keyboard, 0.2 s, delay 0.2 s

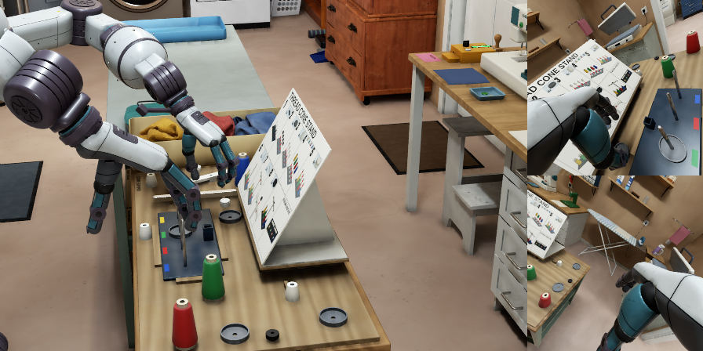R -195 568 1106, 0 100 0, 99 0 15, 119, tips 21 -14 152, 30 130 154, 6 130 155. L -148 822 1829, 7 100 -3, -85 8 52, 65, tips 21 -15 153, 34 -100 155, 9 -101 155. Base. Camera 971, -1 41 91, 100 2 0

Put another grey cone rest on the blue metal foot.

L> d10 f11 w7 i1 e8 x1
